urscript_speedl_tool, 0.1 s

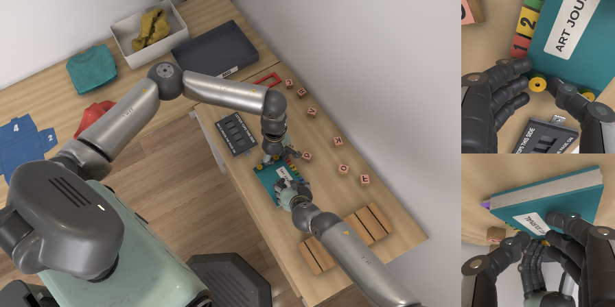R 31 1038 403, -13 74 66, -98 2 -21, 16, tips 0 -18 145, 23 16 146, 0 16 146, -23 16 147. L -6 1049 518, -1 100 0, -72 -1 -70, 19, tips 0 19 145, 23 -16 147, 0 -18 147, -23 -16 147. Base. Camera 1892, -14 88 45, 99 15 0

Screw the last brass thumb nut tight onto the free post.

speedl(in_tool([0.000, 0.000, 0.000, 0.00, 0.00, 0.00]), a=5) # right
rq_move(223) # right
set_thumb([0.000, 0.000, 0.000]) # right
set_index([0.000, 0.000, 0.000]) # right
set_middle([0.000, 0.000, 0.000]) # right
set_ring([0.000, 0.000, 0.000]) # right
speedl(in_tool([0.000, 0.000, 0.000, -0.02, 0.00, -0.62]), a=5) # left
rq_move(223) # left
set_thumb([0.000, -0.009, -0.010]) # left
set_index([0.000, 0.000, 0.000]) # left
set_middle([0.000, 0.000, 0.000]) # left
set_ring([0.000, -0.005, -0.010]) # left
set_base([0.000, 0.000, 0.00])
